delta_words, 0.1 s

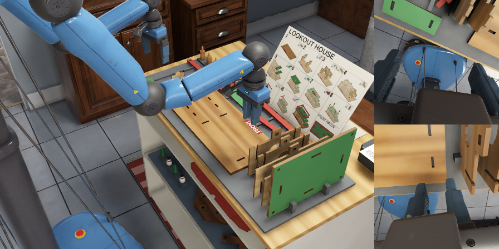R 160 856 1032, 0 100 0, 58 0 -81, 26. L -157 850 1417, 0 100 0, 70 0 -72, 94. Base. Camera 1063, -3 65 76, 100 5 0

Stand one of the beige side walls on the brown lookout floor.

R right 45 down 1 near 18 cw 5 L near 1 B500500500
